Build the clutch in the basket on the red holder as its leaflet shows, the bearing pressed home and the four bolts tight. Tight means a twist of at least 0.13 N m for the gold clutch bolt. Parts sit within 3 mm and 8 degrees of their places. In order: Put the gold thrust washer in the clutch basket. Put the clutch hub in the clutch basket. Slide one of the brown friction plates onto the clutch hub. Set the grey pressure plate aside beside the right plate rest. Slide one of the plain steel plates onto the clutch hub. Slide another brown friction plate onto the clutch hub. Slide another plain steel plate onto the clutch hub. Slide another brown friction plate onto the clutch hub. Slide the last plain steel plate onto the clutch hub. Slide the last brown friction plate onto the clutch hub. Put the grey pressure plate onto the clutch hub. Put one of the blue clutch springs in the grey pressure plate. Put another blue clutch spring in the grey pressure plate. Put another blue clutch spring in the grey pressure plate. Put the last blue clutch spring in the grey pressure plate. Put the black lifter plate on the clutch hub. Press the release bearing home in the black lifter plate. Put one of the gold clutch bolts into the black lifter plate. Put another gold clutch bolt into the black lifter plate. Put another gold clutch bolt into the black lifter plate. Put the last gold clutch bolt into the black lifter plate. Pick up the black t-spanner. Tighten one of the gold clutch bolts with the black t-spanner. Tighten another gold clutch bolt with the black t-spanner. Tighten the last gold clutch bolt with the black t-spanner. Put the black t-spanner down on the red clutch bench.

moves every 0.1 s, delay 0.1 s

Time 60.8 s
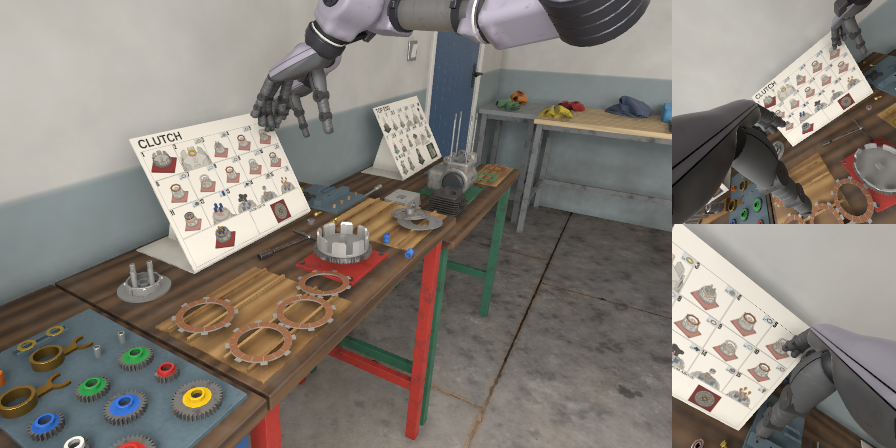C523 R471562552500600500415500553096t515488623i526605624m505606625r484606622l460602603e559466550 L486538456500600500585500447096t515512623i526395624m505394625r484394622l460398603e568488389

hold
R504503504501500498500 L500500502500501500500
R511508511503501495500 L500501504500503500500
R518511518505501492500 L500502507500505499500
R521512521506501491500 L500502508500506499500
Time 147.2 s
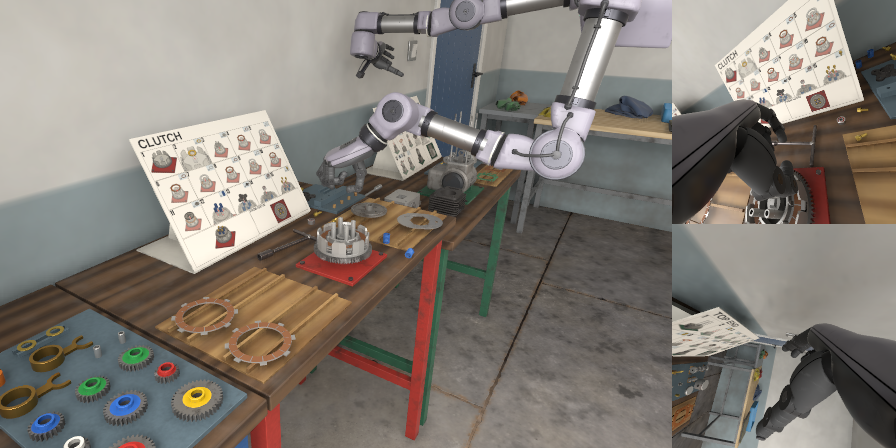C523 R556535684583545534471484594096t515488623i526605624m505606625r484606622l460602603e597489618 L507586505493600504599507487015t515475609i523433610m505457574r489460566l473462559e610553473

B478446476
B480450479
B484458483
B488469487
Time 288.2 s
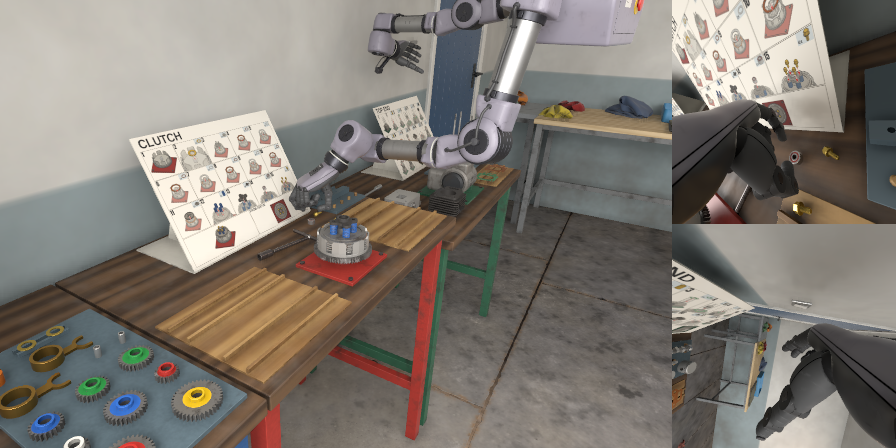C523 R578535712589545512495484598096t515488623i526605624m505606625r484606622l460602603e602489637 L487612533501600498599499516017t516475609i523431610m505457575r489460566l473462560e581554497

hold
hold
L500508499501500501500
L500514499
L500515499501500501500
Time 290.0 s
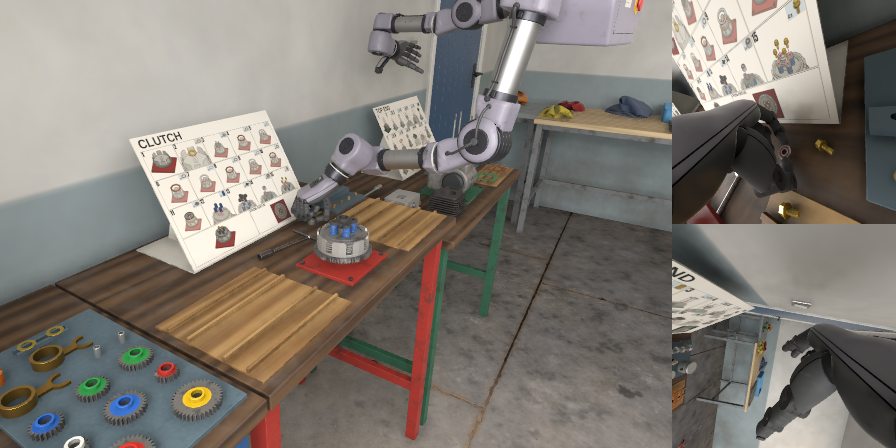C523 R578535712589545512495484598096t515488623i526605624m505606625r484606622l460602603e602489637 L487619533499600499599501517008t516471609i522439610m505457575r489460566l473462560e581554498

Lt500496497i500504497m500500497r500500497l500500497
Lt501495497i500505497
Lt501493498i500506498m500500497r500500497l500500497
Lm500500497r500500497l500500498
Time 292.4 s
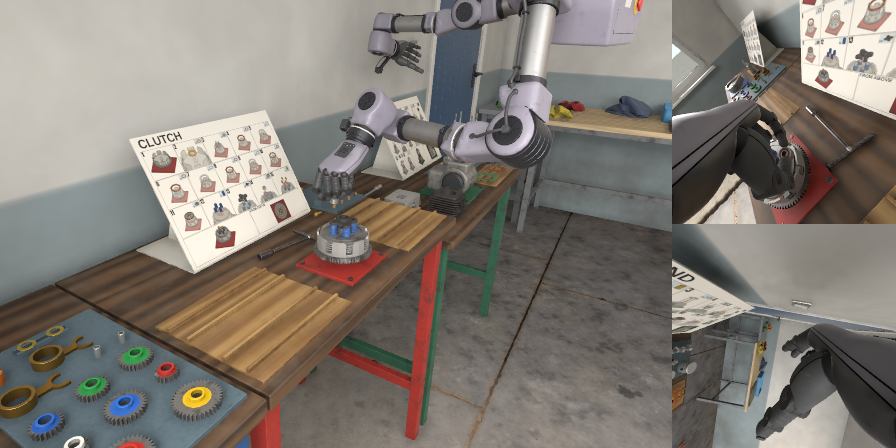C523 R578535712589545512495484599096t515488623i526605624m505606625r484606622l460602603e602489637 L502588492499600500569500572007t514470608i522441610m505455563r488457556l472460551e584542458

L510505472500487499500
L505514486
L502512497500498500500t503493497i500507496r500500499
Lt503496499i500504498
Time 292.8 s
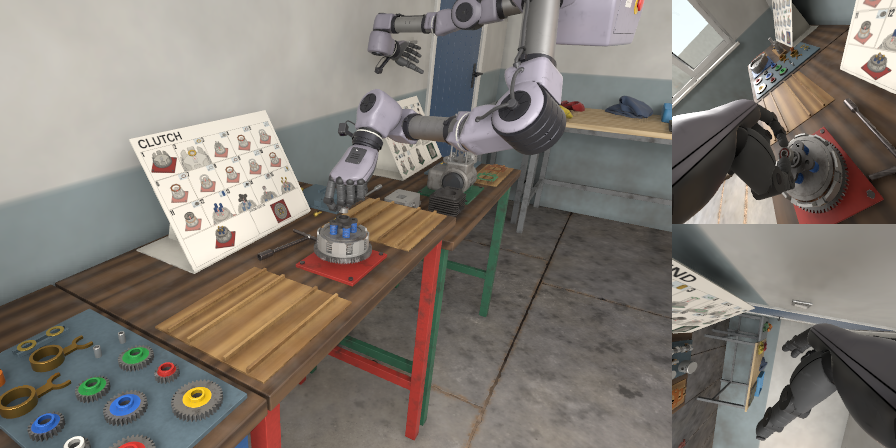C523 R578535712589545512495484599096t515488623i526605624m505606625r484606622l460602603e602490637 L507589480500600500554500584007t514470608i522441610m505455563r488457556l472460551e581533446

Lm500500501r500501500l500500501
Lt502496499r500501501
L500500500500500499500t501496498m500500502r500501502
L499500499505500496500l500501501
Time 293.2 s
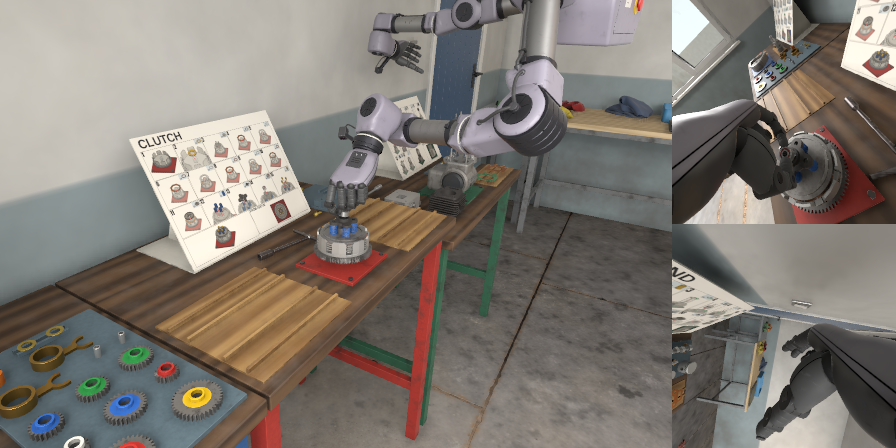C523 R578535712589545512495484598096t515488623i526605624m505606625r484606622l460602603e602489637 L507591480500600500553500585007t516470609i522441610m505455564r488458556l472460551e582534447

L498500498509500493500
L498500498508500494500
L499501500505500496500t501495498i500505497m500500499
L501504501503500498500i500504498r500499499l500499499
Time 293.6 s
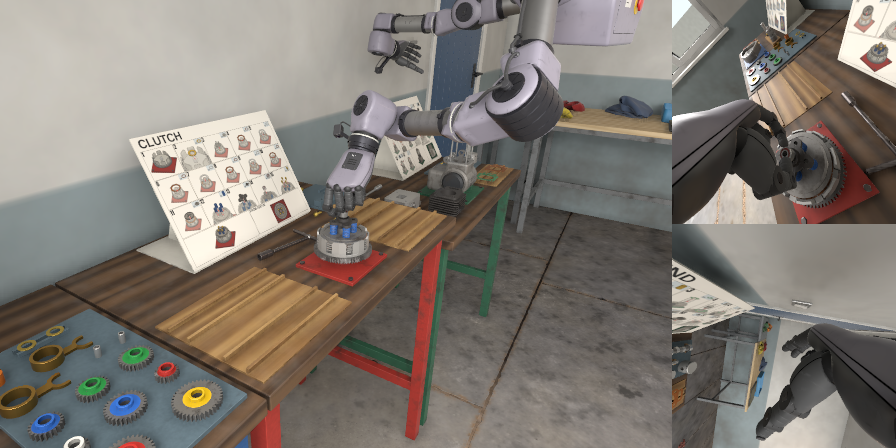C523 R578535712589545512495484599096t515488623i526605624m505606625r484606622l460602603e602489637 L507591480507599509553489584007t516470609i522441610m505455565r488458557l472461552e575525440

L500504500501500499500t501496498
L500503500r500500501l500500501
L500500500t501495498m500500501r500500501l500500501
Lt501494498m500499500r500501500
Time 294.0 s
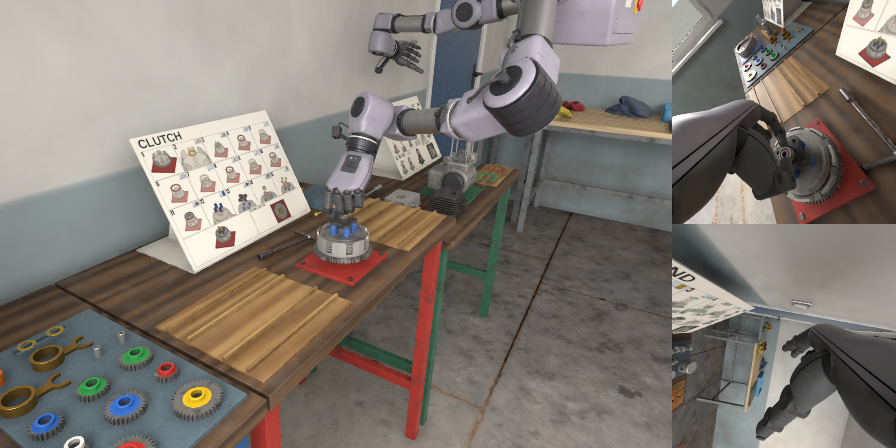C523 R578535712589545512495484598096t515488623i526605624m505606625r484606622l460602603e602489637 L507592480509599512553486584008t516470608i522441609m505455564r488457557l472460552e574523439

Li500504498m500500499r500500499l500500499
hold
Lr500499499
hold
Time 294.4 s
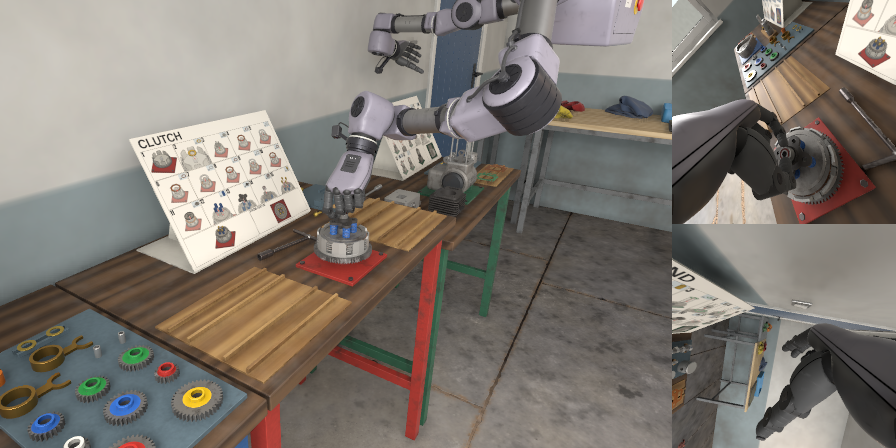C523 R578535712589545512495484598096t515488623i526605624m505606625r484606622l460602603e602490637 L507592480509599512553485584007t515470608i522441609m505455563r488458557l472460552e574523439

Lt501496499i500503499
L500500501498500497500m500500501
L500499501496501494500r500501501
L500500501497501495500i500503498l500500501
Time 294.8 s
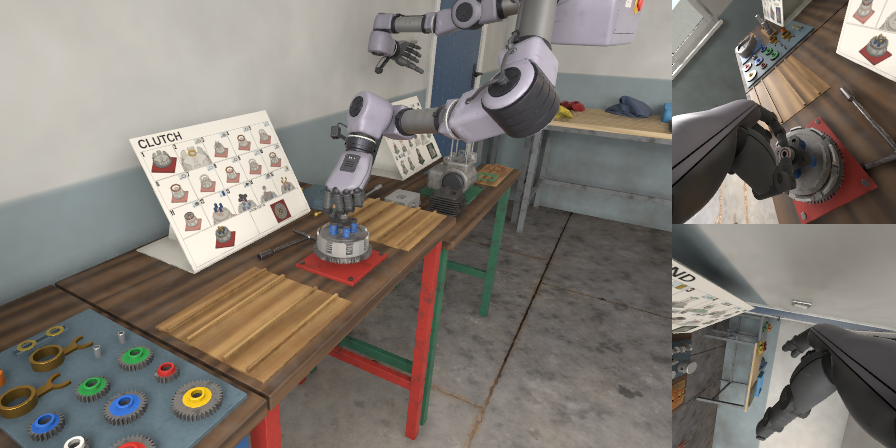C523 R578535712589545512495484598096t515488623i526605624m505606625r484606622l460602603e602489637 L507592480512599510552485584007t515470609i522441610m505455564r488457556l472460552e574524440

L499502500
hold
L500501500
hold
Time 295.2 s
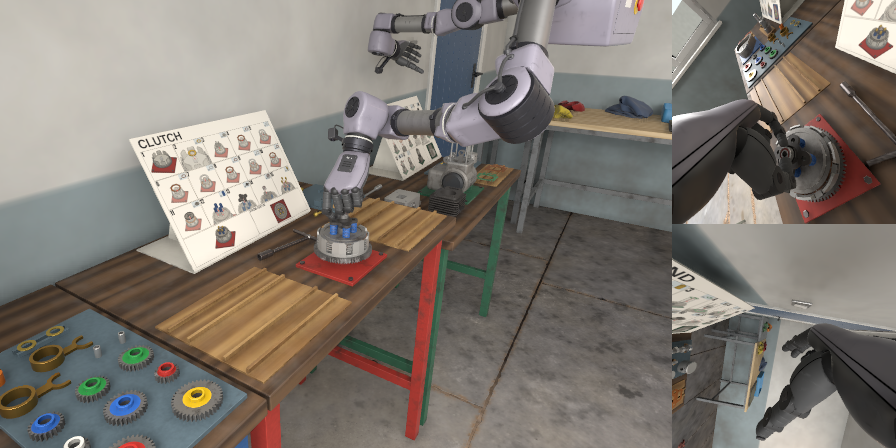C523 R578535712589545512495484598096t515488623i526605624m505606625r484606622l460602603e602489637 L507592480515599508553485584007t515470609i522441609m505455564r488458557l472460553e573527442

hold
Li500503499m500500501r500500501
Lt500499499i500501499
Lt500501500i500499500m500500499r500500499
Lm500500499r500500499
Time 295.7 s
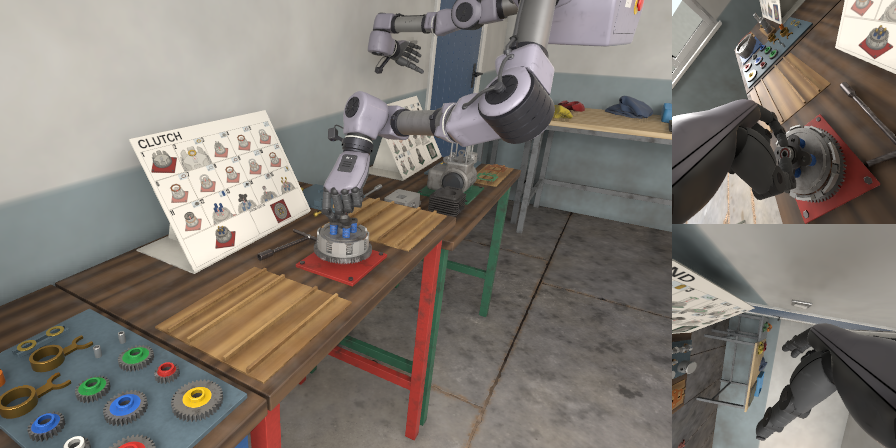C523 R578535712589545512495484598096t515488623i526605624m505606625r484606622l460602603e602489637 L507592480515599508553485584007t515470609i522441609m505455565r488458558l472460553e574527442

Lt500501500i500499500
Lt500503500i500496500m500501503r500501503l500501502
Lt500505500i501493500m500500506r500501505l500501504
Lt500504500m500501507r500501505l500501504
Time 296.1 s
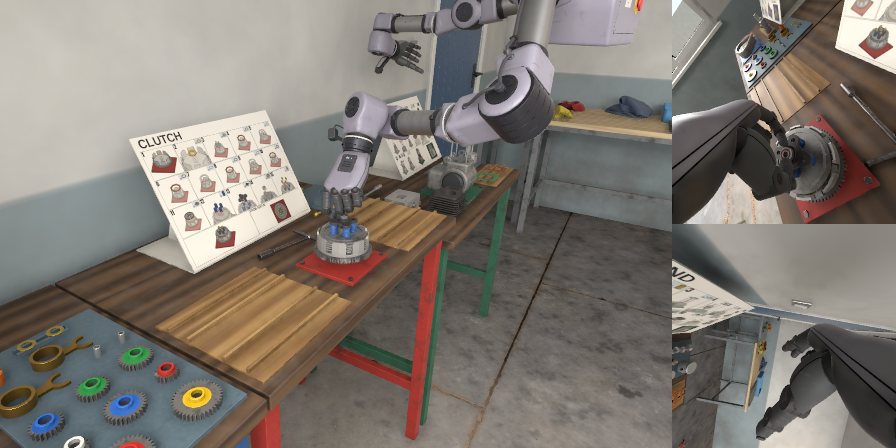C523 R578535712589545512495484598096t515488623i526605624m505606625r484606622l460602603e602489637 L507592480515599508553485584009t515471609i522439609m505456564r488458558l472461553e574527442

Lt500502500m500500506r500501505l500501504
Lm500500504r500501504l500501503
Li500499500m500500503
Lr500500502
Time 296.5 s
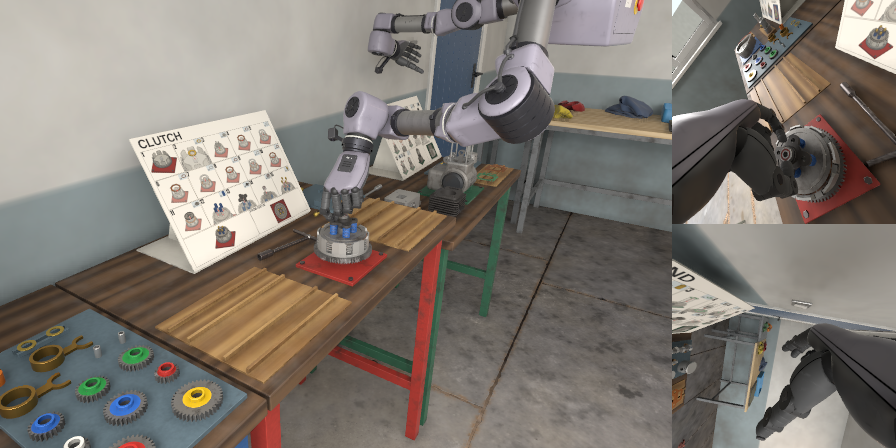C523 R578535712589545512495484598096t515488623i526605624m505606625r484606622l460602603e602489637 L507592480515599508553485584016t515475609i523433609m505456572r489460564l473462558e574527442

hold
hold
L500490500t500497500i500502500
L500480500499500501500t500495500i499505500
L501480500496500507500
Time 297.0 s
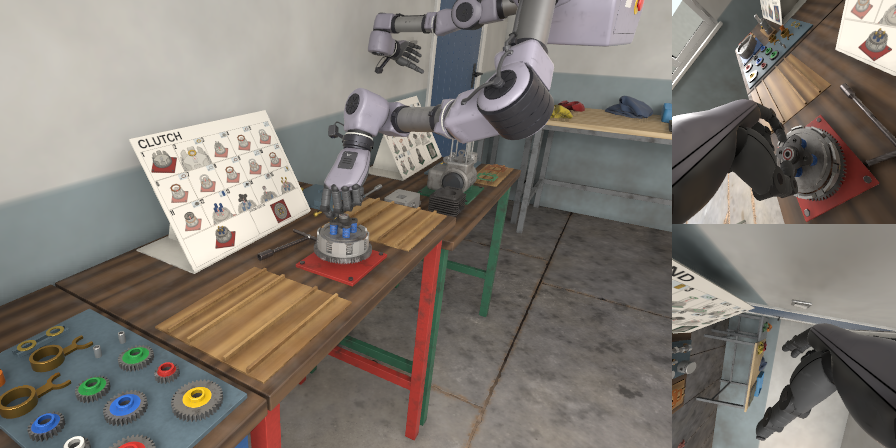C523 R578535712589545512495484598096t515488623i526605624m505606625r484606622l460602603e602490637 L507589480514599507553486584014t515474609i523434609m505456574r489460566l473462559e572525441

L503488501493500513500t500497500i499505500
L505504502494499511500i499505500
L502516501t500498500
L499514500499500502500t500498500i500505500
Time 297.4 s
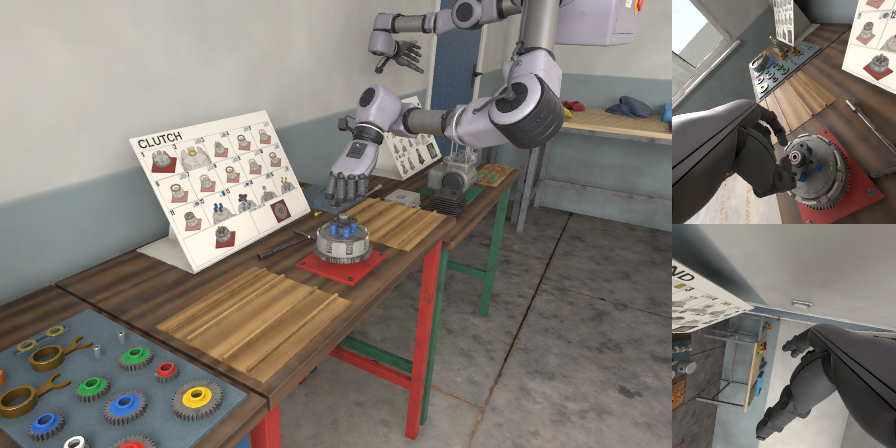C523 R578535712589545512495484598096t515488623i526605624m505606625r484606622l460602603e602490637 L507587480501600500553499585007t515470609i522440609m505456574r489460566l473462559e578530443

Lt500497500i500505500
Lt500496500i500505500
Lt500496500i500505500
Lt500496500i500505500
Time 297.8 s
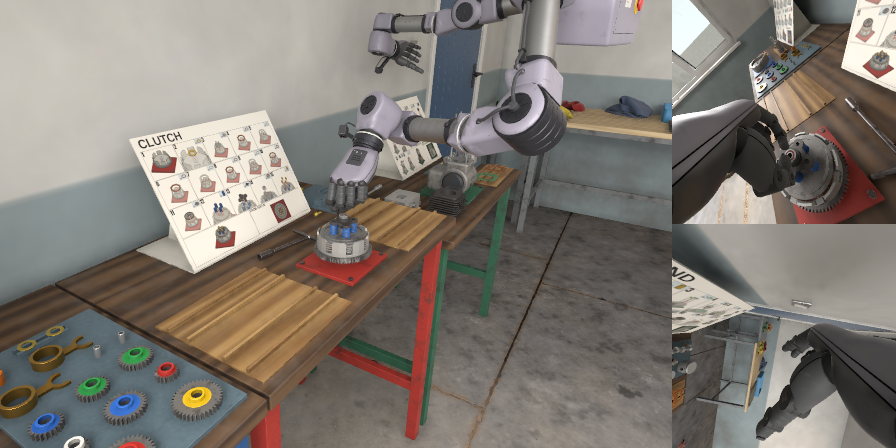C523 R578535712589545512495484598096t515488623i526605624m505606625r484606622l460602603e602489637 L507589480500600500553500585000t515466609i521446609m505456574r489460566l473462559e582534446

Lt500496500
Lt500496500
Lt500495500
Lt500495500
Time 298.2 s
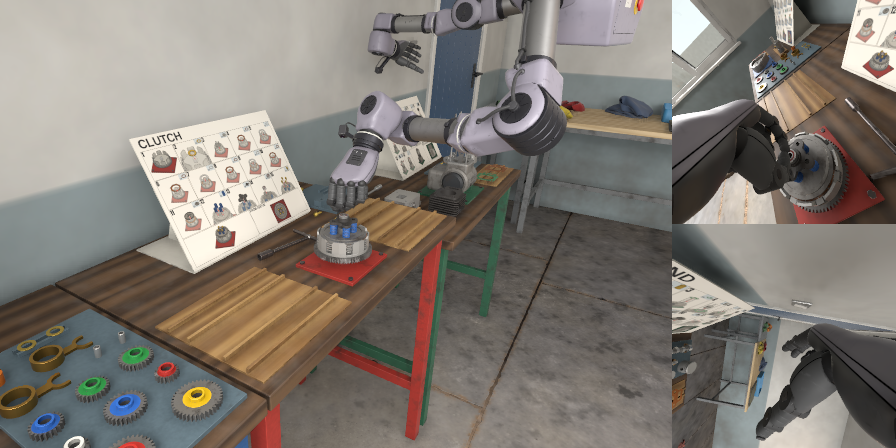C523 R578535712589545512495484598096t515488623i526605624m505606625r484606622l460602603e602489637 L507589480500600500553500585000t515462609i521450610m505456574r489460566l473462559e582534446

Lt500498499i500502499
Lt501498498i500503498m500500498r500500498l500500499
Lt501498498m500500497r500500497l500500498
L500501500i500503498m500500497r500500497l500500497
L500502500m500500497r500500497
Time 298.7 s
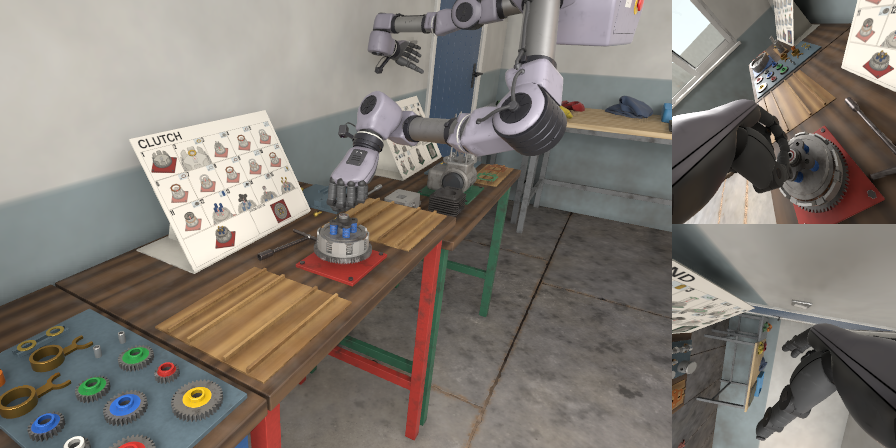C523 R578535712589545512495484598096t515488623i526605624m505606625r484606622l460602603e602489637 L507589480500600500553500585000t515460609i521450609m505456572r489460564l473462558e582534446

L500503500m500500497r500499498l500499498
L500504500r500499498
L500504500
L500504500
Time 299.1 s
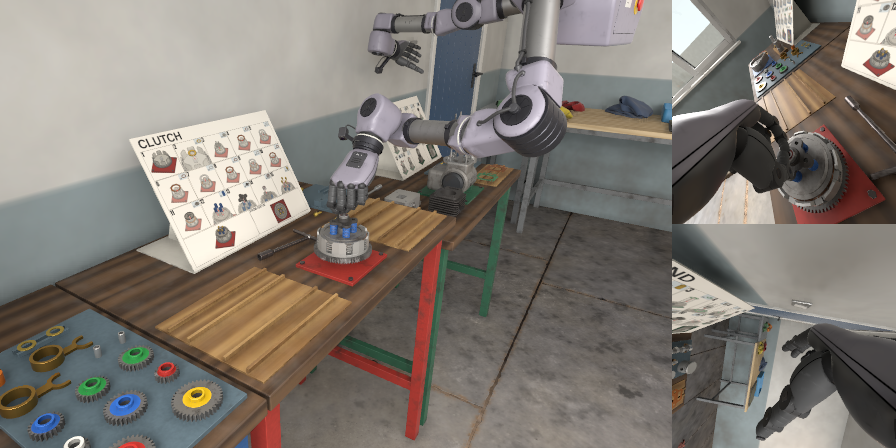C523 R578535712589545512495484598096t515488623i526605624m505606625r484606622l460602603e602489637 L507591480500600500553500585000t515460609i521450609m505456569r489459561l473461555e582534447

L500503500
L500503500i500502499
L500504500
L500505500
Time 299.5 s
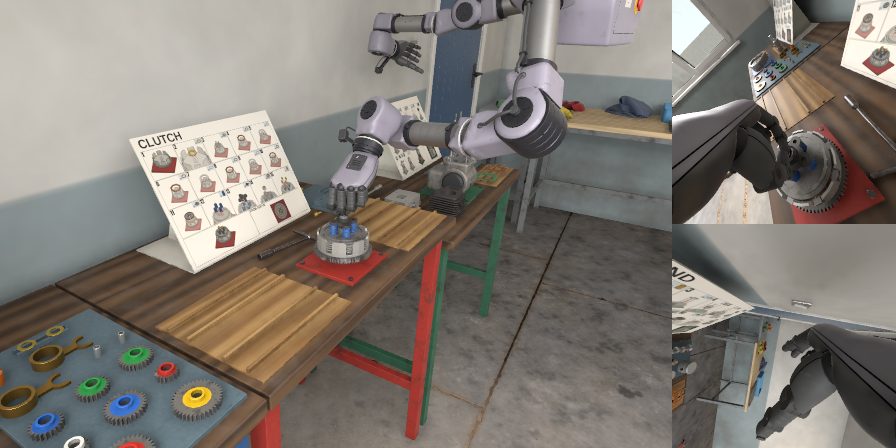C523 R578535712589545512495484598096t515488623i526605624m505606625r484606622l460602603e602489637 L507592480500600500553500585000t515460608i521450609m505456569r488459561l473461555e583535448

L501506500t501494498i499506497m500500499r500500499
L501507500t501491496i499508495m500500497r500499498l500499498
L501509500500500499500t502491497r500499497
L502510499m500500497l500499498
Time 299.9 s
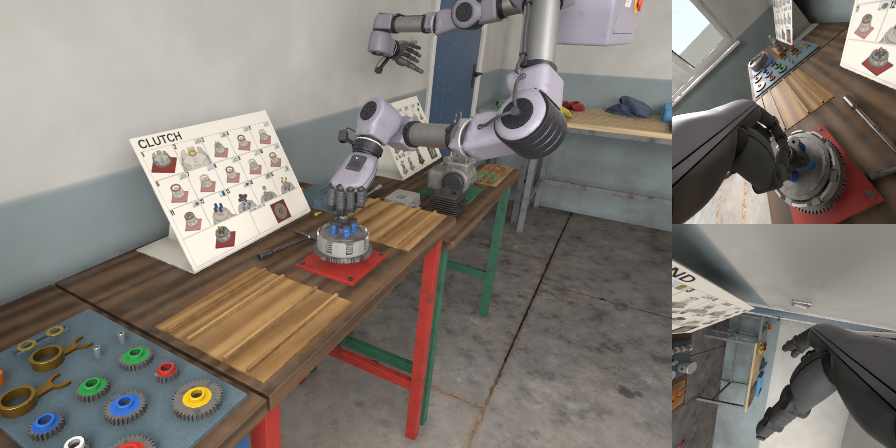C523 R578535712589545512495484598096t515488623i526605624m505606625r484606622l460602603e602489637 L507592480499600500553501584000t514459607i521452608m505456567r488458559l473461554e583536449

L502510499i499506497m500499498r500499498l500499498
Lm500499498r500499498
Lm500499498l500500498
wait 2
L501495499t502493498i499505497
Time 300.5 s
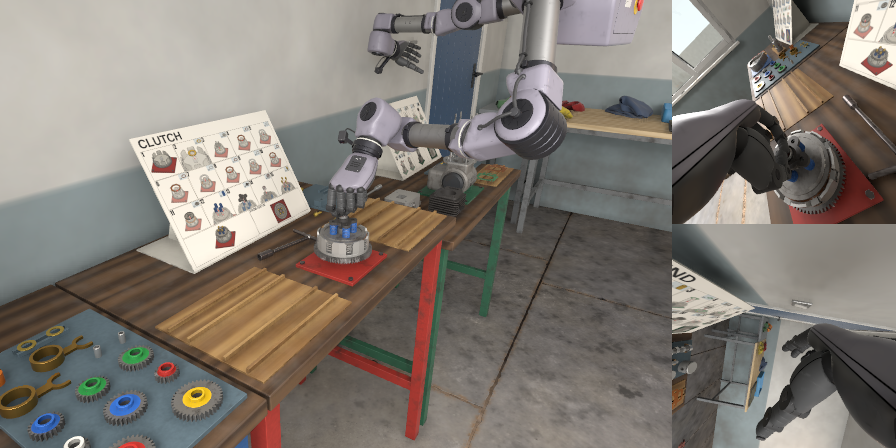C523 R578535712589545512495484599096t515488623i526605624m505606625r484606622l460602603e602490637 L507593480499600500554500584000t514459606i521452607m505455563r488457556l472460551e584536449

L500482500t502500500i500498500m500501504r500501503l500501503
L499474500t501509502i501489501m500501509r500503507l501502507
L499476500t501513501i501485501m500500508r500502506
L500486500t500511501m500500506r500501506l500501505
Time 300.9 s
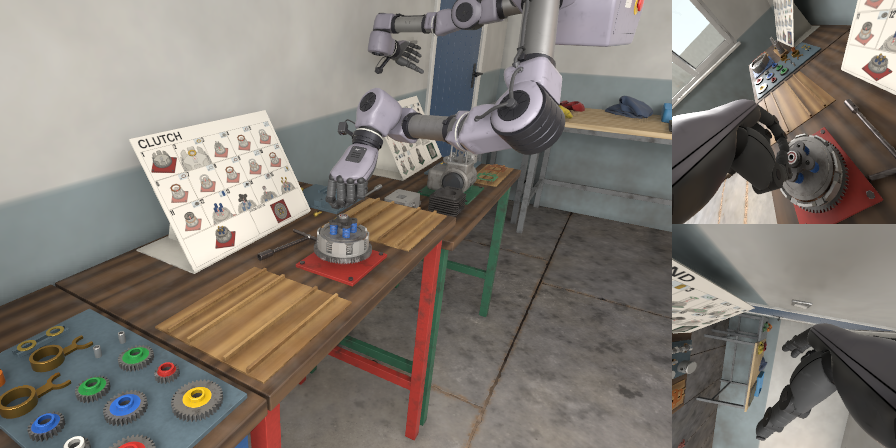C523 R578535712589545512495484598096t515488623i526605624m505606625r484606622l460602603e602490637 L507586480500600500553500585000t515461607i521448608m505456567r488459559l473461554e580532445

Lm500500504r500500504l500500503
hold
Ll500500501
B500499499
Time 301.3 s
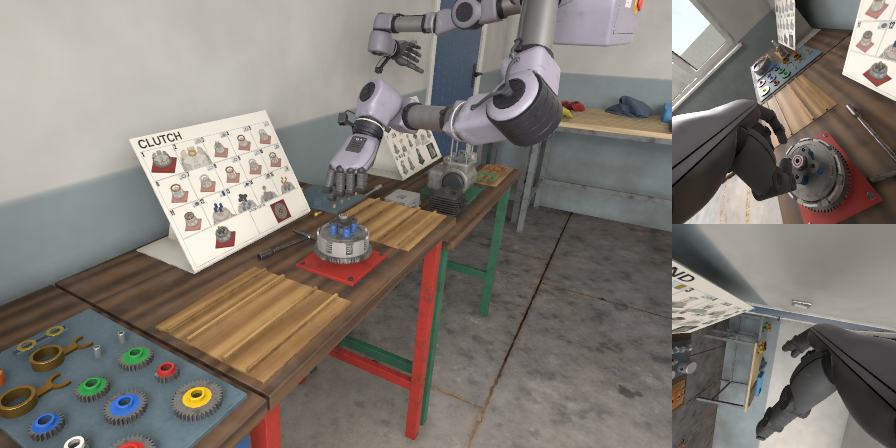C523 R578535712589545512495484598096t515488623i526605624m505606625r484606622l460602603e602489637 L507583480500600500553500585011t515472608i522436609m505456574r489460565l473462559e577528442

B504494494
B511484485
B518471474
B524460464
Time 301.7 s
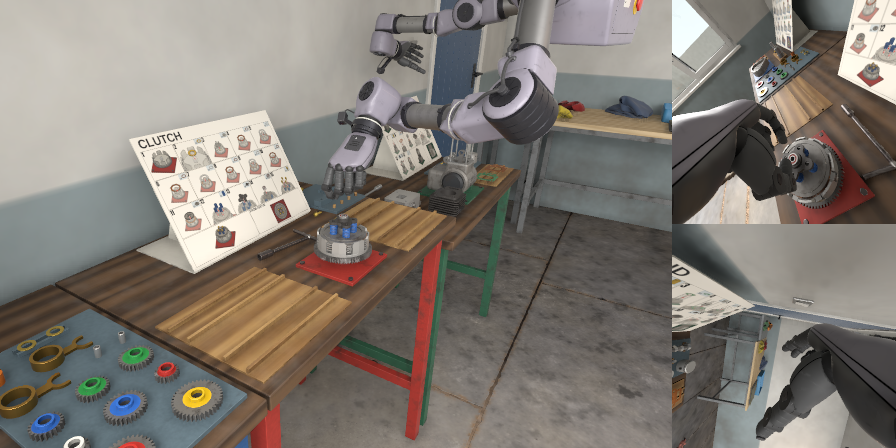C523 R582536716589545511496484599096t515488623i526605624m505606625r484606622l460602603e604489641 L506583485500600500555500583012t515472608i522436609m505456574r489460566l473462560e575528447

B528454458
B530450454
B532447451
B530449453
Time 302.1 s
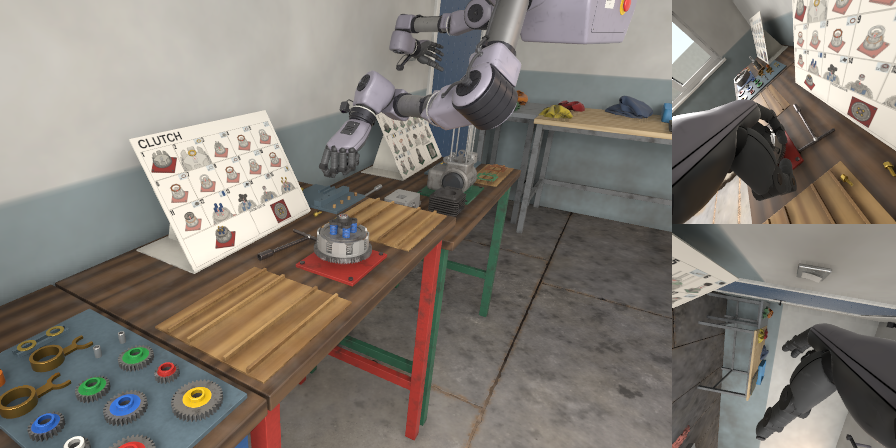C523 R608535744589545500508484598096t515488623i526605624m505606625r484606622l460602603e621489667 L505583525500600500565500576012t515472608i522436609m505456574r489460566l473462560e569528477

B528453457
B524460463
B517472473
B510484485
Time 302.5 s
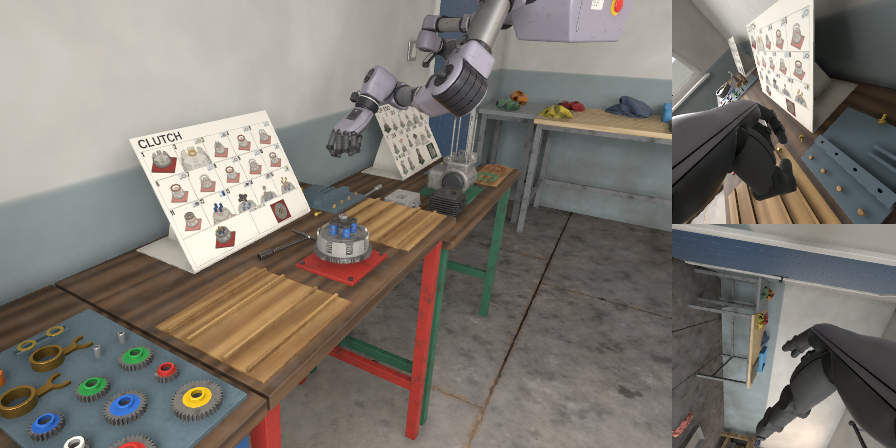C523 R641535771589545488521483596096t515488623i526605624m505606625r484606622l460602603e643489692 L509583567500600500574500567012t515472608i522436609m505456574r489460566l473462560e567529511

hold
hold
hold
hold
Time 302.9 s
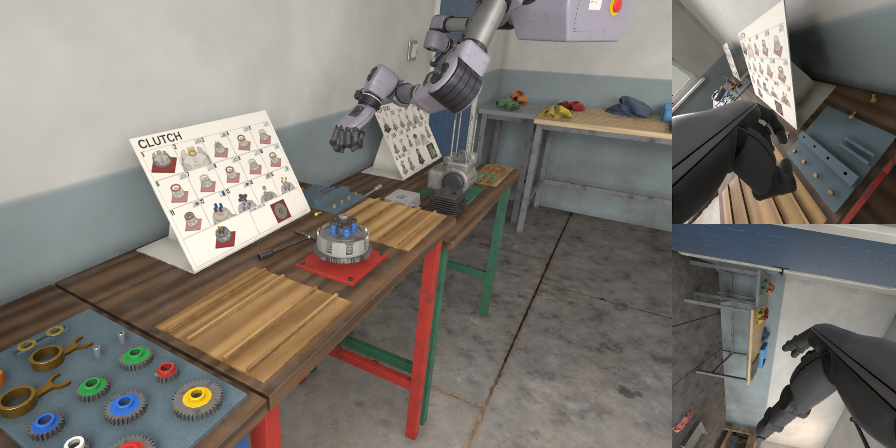C523 R647535775588545486524484596096t515488623i526605624m505606625r484606622l460602603e648489696 L511583575500600500576500565012t515472608i522436609m505456574r489460566l473462560e567528518

hold
hold
hold
L492506503503495502500
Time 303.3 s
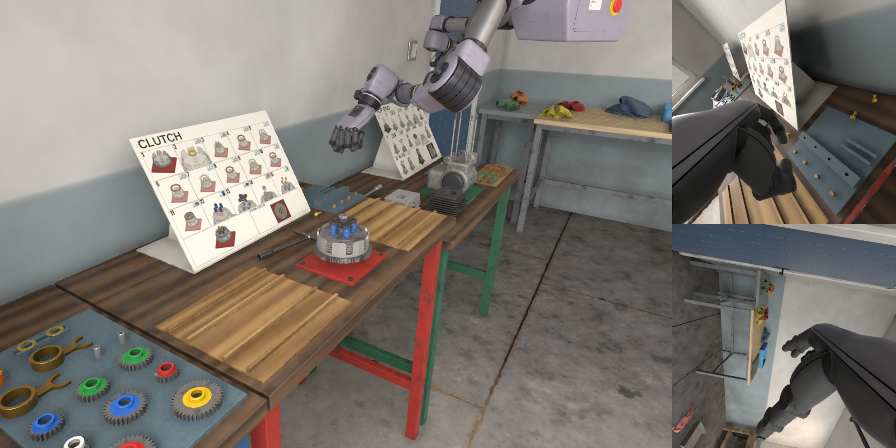C523 R647535775588545486524484596096t515488623i526605624m505606625r484606622l460602603e648489696 L510583574500600500576500565012t515472608i522436609m505456574r489460566l473462560e566528517

L483512507506489503500
L475517512509484505500
L471520514511481508500
L469522515511479509500
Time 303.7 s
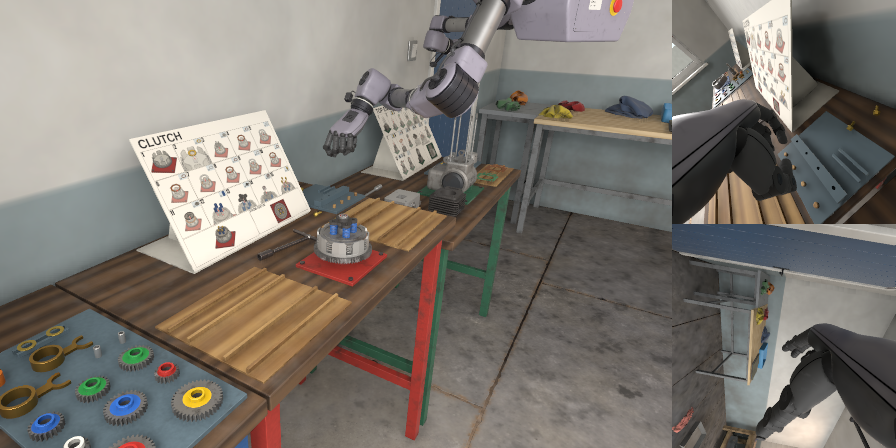C523 R647535775588545486524484596096t515488623i526605624m505606625r484606622l460602603e648489696 L504587578495600507566497575012t515472608i522436609m505456574r489460566l473462560e567533523

L468523515510478510500
L467523516510479512500
L469523515509479512500
L472525514507480512500
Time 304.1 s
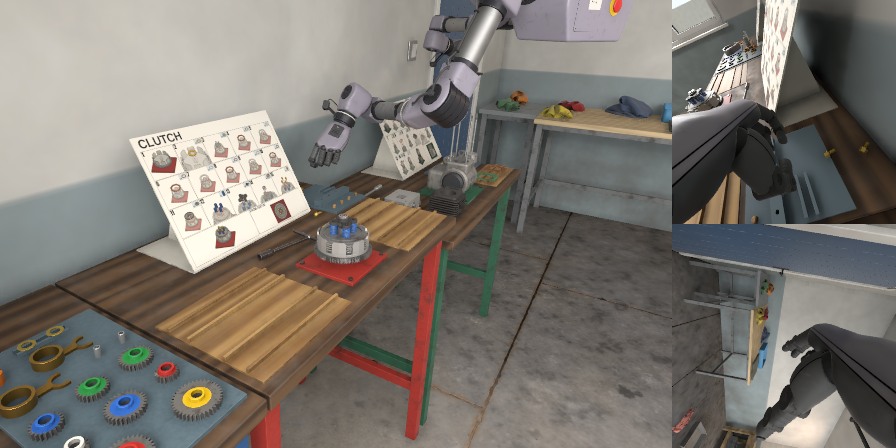C523 R647535775588545486524483596096t515488623i526605624m505606625r484606622l460602603e648489696 L489597585477595519540492591012t515472608i522436609m505456574r489460566l473462560e567542540

L475527513505483511500
L485526509503489507500
L493521504502495504500
L498512500
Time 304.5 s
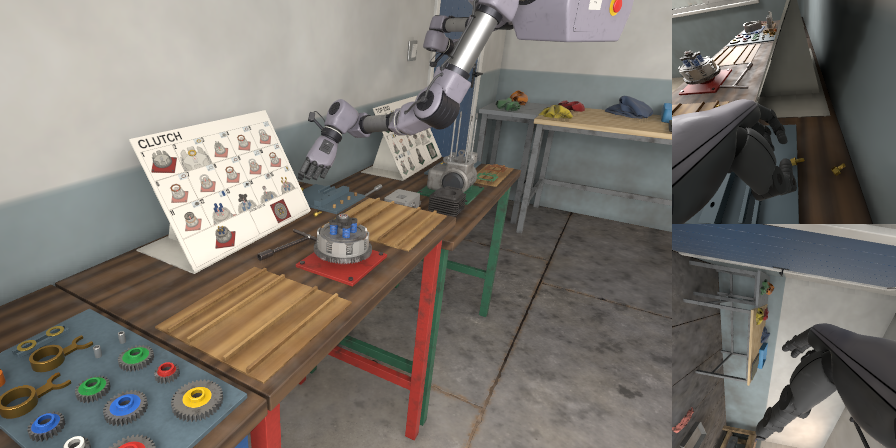C523 R647535775588545486524483596096t515488623i526605624m505606625r484606622l460602603e648489696 L478608590460590519518488598012t515472608i522436609m505456574r489460566l473462560e566547557

hold
hold
L500500500
L500501500
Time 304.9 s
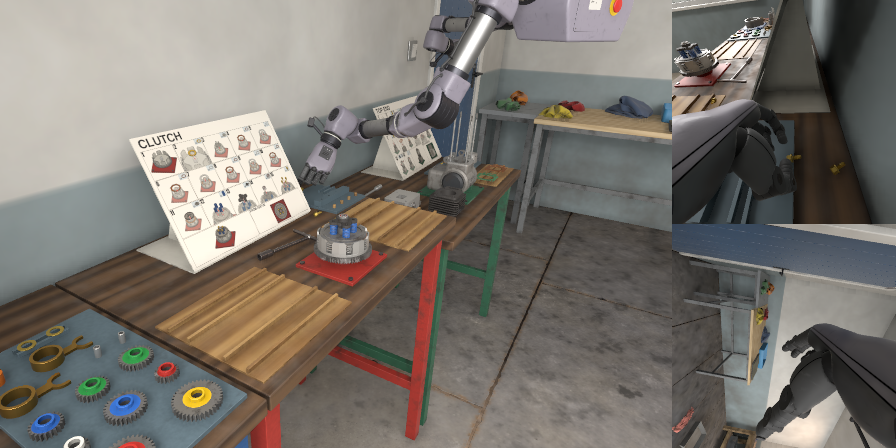C523 R647535775588545486524484596096t515488623i526605624m505606625r484606622l460602603e648489696 L478611590458589519518487598012t515472608i522436609m505456574r489460566l473462560e567547559

L499507501499500500500
L497513501
L497515502
L499512501
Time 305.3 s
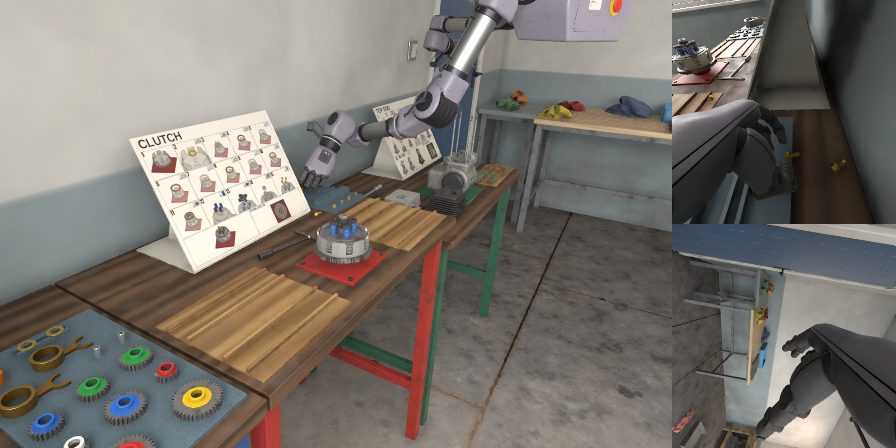C523 R647535775588545486524484596096t515488623i526605624m505606625r484606622l460602603e648490696 L477615590458589518518488598012t515472608i522436609m505456574r489460566l473462560e566547562

L500508500
L499505500
hold
hold
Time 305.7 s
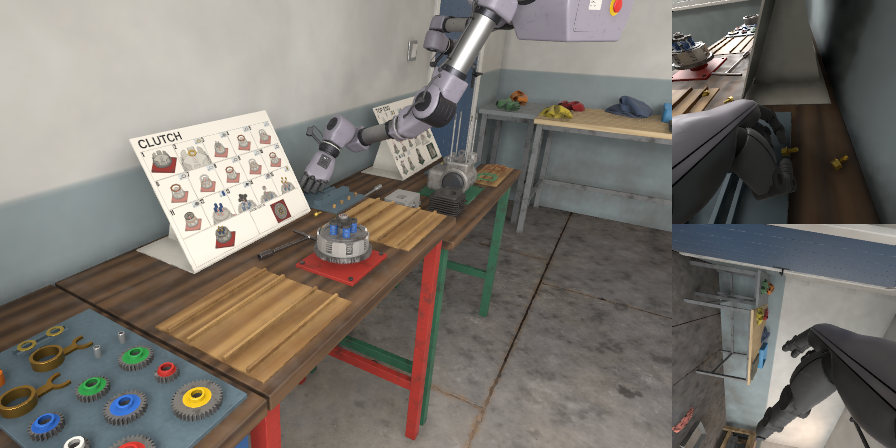C523 R647535775588545486524484596096t515488623i526605624m505606625r484606622l460602603e648489696 L477618590458589518517488598012t515472608i522436609m505456574r489460566l473462560e566548565

hold
Lt501496500i500503500
Lt500494500i499505500
Lt500495500
Li500505500
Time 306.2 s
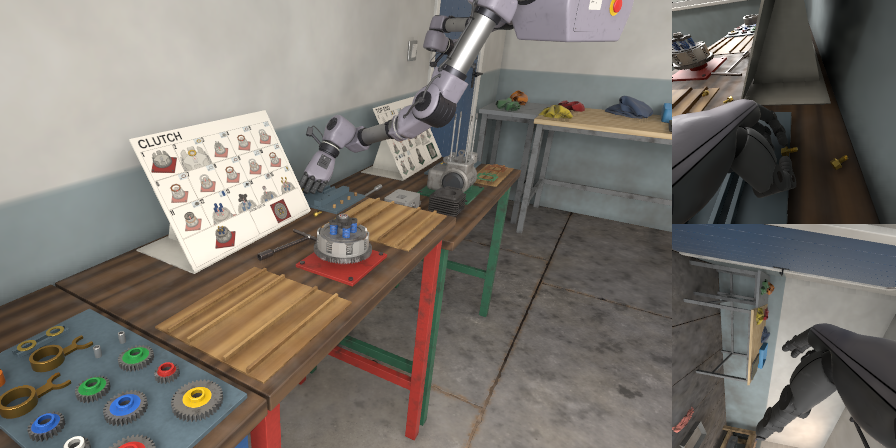C523 R647535775588545486524484596096t515488623i526605624m505606625r484606622l460602603e648489696 L477618591458589518518488598006t515468608i522439609m505456574r489460566l473462560e566548565

Lt500498500i499505500
Li499505500
Lt500497500i499505500
Lt500500499i500501499
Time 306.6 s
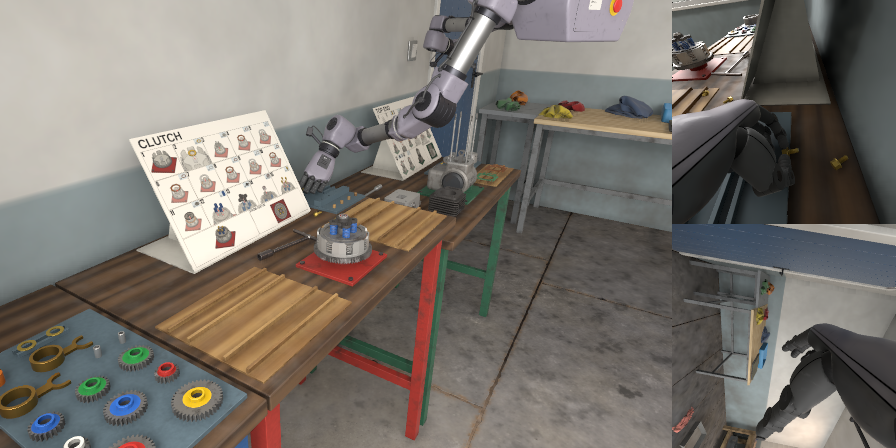C523 R647535775588545486524484596096t515488623i526605624m505606625r484606622l460602603e648489696 L477618590458589518518488598001t515466609i522444610m505456574r489460566l473462560e566548565

Lt501497498i500503498m500500498r500500499l500500499
Lt501494496i500505496m500500497r500500497l500500497
Lm500500497
Lt501492497i499506497m500500497r500500497l500500498
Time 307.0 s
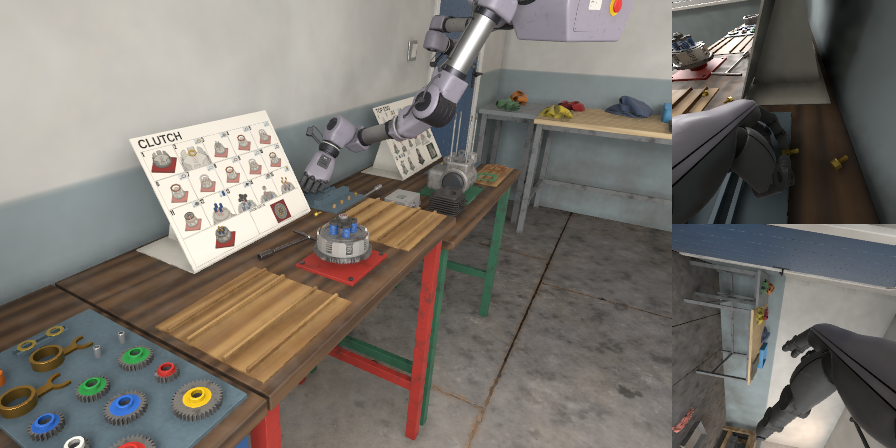C523 R647535775588545486524484596096t515488623i526605624m505606625r484606622l460602603e648489696 L477618590458589518518488598001t515466608i522445609m505456572r489460564l473462558e566548565

Lm500500497r500500497l500500498
Lm500500497l500500498
Lm500500497r500500497l500500498
hold
